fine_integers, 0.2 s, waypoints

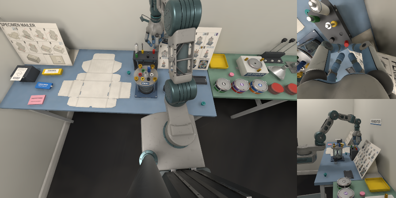R 653 78 209, 0 0 -100, 15 -99 0, 22, tips 0 -21 157, 21 0 158, 0 21 158, -21 0 158. Base. Camera -1 159 757, 40 -2 -92, -6 -100 0
65307,7834,20929,-31301,-2421,-20,2241,0,-2059,15713,2066,0,15797,0,2082,15769,-2103,0,15800,0,0,0

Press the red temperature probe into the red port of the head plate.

65223,7854,16173,-31265,-2656,-2,2379,0,-2159,15813,2075,0,15794,0,2095,15766,-2057,0,15707,4,0,7
